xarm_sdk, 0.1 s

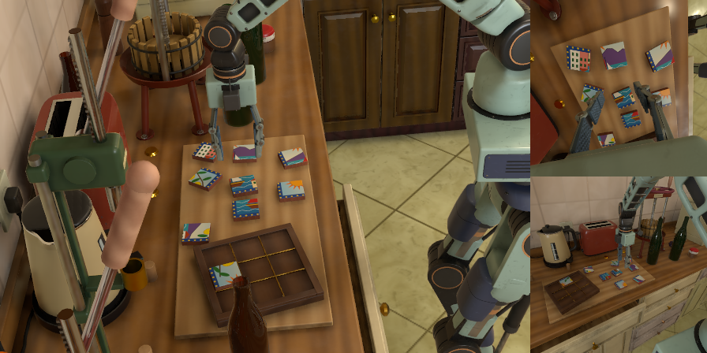R 568 41 85, 0 0 -100, -99 -12 0, 67. Base. Camera 324 1401 1100, 11 -78 -62, -99 -8 -7
arm.set_servo_cartesian([568.3, 41.0, 85.4, 179.9, 0.1, -83.3])
arm.set_gripper_position(410)
base.move(0.0, 0.0, 0.0)

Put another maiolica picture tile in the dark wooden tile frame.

arm.set_servo_cartesian([568.5, -6.8, 80.1, 180.0, -0.1, -85.5])
